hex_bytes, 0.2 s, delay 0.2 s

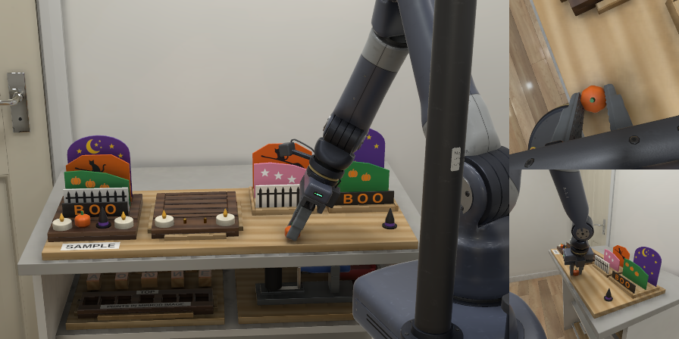R 70 672 1509, -42 90 3, 6 0 100, 27. Camera 708, 0 34 94, 100 1 0

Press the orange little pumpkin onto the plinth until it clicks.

8D27E0782800800800FFF
